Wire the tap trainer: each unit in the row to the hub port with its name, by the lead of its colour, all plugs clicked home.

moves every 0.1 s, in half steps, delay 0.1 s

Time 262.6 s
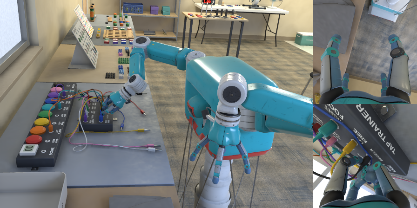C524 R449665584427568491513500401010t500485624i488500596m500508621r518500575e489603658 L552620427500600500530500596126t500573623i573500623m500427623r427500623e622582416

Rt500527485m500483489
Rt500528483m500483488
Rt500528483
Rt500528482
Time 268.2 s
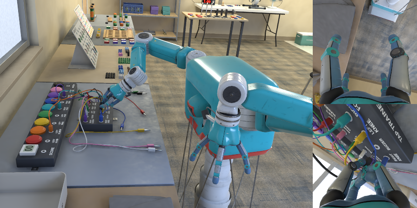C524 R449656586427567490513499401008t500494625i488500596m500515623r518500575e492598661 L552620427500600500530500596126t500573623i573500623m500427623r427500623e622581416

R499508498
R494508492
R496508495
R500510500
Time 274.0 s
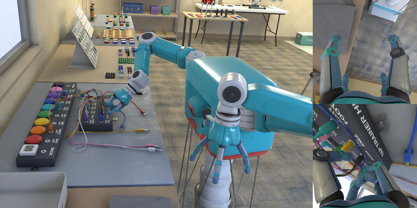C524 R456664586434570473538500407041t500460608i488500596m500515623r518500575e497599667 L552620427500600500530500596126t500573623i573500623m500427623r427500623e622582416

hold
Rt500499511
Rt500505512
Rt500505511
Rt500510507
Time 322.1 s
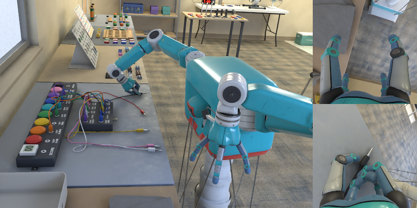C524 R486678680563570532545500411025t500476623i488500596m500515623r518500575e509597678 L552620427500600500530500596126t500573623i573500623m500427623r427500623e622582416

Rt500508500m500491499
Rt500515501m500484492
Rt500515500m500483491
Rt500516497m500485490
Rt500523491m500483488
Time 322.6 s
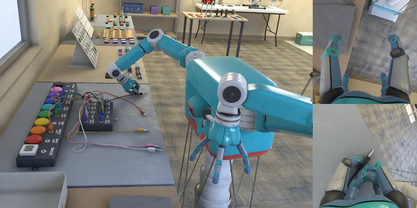C524 R486678680563570532545500411009t500484626i488500596m500507621r518500575e509597678 L552620427500600500530500596126t500573623i573500623m500427623r427500623e622582416

Rt500528484
Rt500529483
Rt500529483
hold
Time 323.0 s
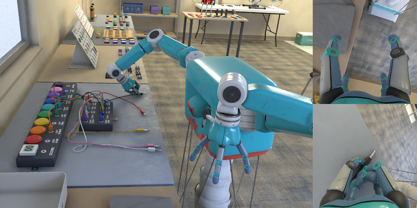C524 R486678680563570532545500411007t500490626i488500596m500511622r518500575e509597678 L552620427500600500530500596126t500573623i573500623m500427623r427500623e622582416

Rt500524486
hold
hold
R500468500
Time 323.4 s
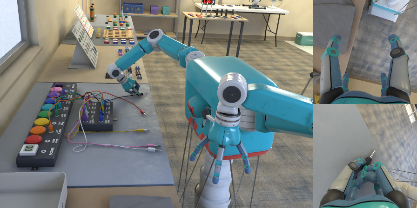C524 R486678680563570532545500411007t500493626i488500596m500514623r518500575e509597678 L552620427500600500530500596126t500573623i573500623m500427623r427500623e622582416

R492436499498500504500
R472416501495500512500
R449418501491500518500
R433438502488502526500
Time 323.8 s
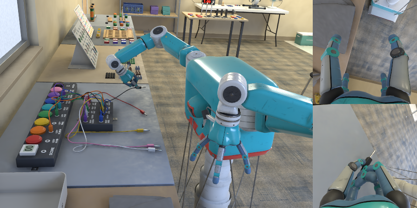C524 R481665680559575530545500411007t500493626i488500596m500514624r518500575e512593680 L552620427500600500530500596126t500573623i573500623m500427623r427500623e622582416

R426458500486504530500
R426468500486504533500
R426472500486502536500
R426474500486502536500
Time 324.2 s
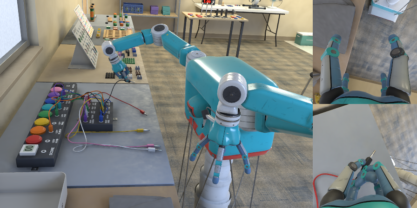C524 R465657679541589520543501410007t500493626i488500596m500514624r518500575e512590679 L552620427500600500530500595126t500573623i573500623m500427623r427500623e622582416

R428474501487504534500e494490492
R428476501489504536500
R429476500489504536500
R429476500489504536500
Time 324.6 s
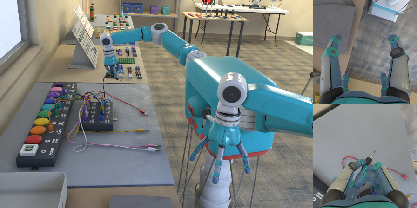C524 R448652679517598510540502409007t500493626i488500596m500514624r518500575e511588678 L552620427500600500530500596126t500573623i573500623m500427623r427500623e622582416

R429476500490504535500
R429476500491504536500
R426474500491504536500
R429476500491504536500
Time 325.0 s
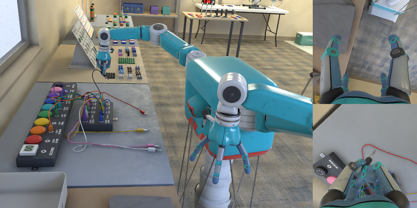C524 R432647678491600502537505407007t500493626i488500596m500514624r518500575e509589677 L552620427500600500530500596126t500573623i573500623m500427623r427500623e622582416

R429478500491504536500
R429476500493504538500e486502493
R428476498493504538500e487500490
R428476498493504538500e485508492
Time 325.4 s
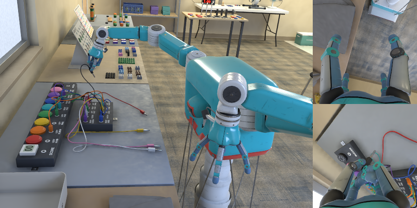C524 R416643677466594496532508406007t500493626i488500596m500514624r518500575e507590675 L552620427500600500530500596126t500573623i573500623m500427623r427500623e622582416

R428478501493504538500
R428480501494506536500
R426484500494506536500
R424504497494504534500
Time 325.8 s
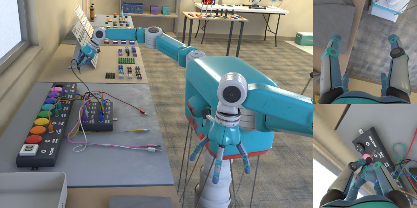C524 R399638677442581492526510404007t500493626i488500596m500514624r518500575e503593672 L552620427500600500530500595126t500573623i573500623m500427623r427500623e622582416

R425530498496504527500
R450558500499504517500
R482570500499502508500
R505552506
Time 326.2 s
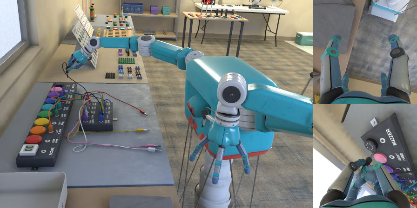C524 R386647676429570492522511403007t500493626i488500596m500514624r518500575e495602666 L552620427500600500530500596126t500573623i573500623m500427623r427500623e622582416

R511528509
R509510508
R505506503
R504502502
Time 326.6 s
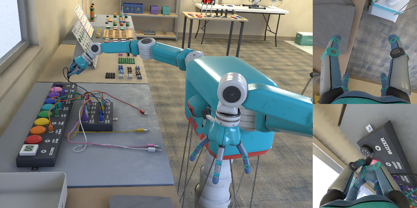C524 R387653677429570492522511403007t500493626i488500596m500514624r518500575e496607667 L552620427500600500530500596126t500573623i573500623m500427623r427500623e622582416

hold
hold
R501506502497500497500
R500514500492500494500
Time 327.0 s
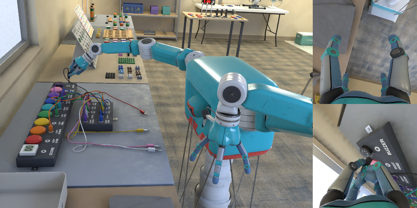C524 R388654678429570492522511403007t500493626i488500596m500514624r518500575e496607667 L552620427500600500530500596126t500573623i573500623m500427623r427500623e622582416

R497516497
R495512494
R496508495
R496508495
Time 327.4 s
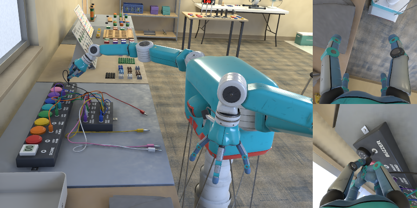C524 R387657677431571489523507403007t500493626i488500596m500514624r518500575e494610664 L552620427500600500530500595126t500573623i573500623m500427623r427500623e622582416

R499510498
R501510502
R501506502
R501504502
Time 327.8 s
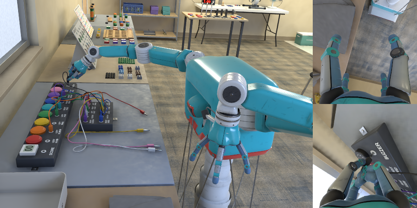C524 R386660677431571489522508403007t500493626i488500596m500514624r518500575e493611663 L552620427500600500530500596126t500573623i573500623m500427623r427500623e622582416

hold
hold
hold
R504506502
R504512505
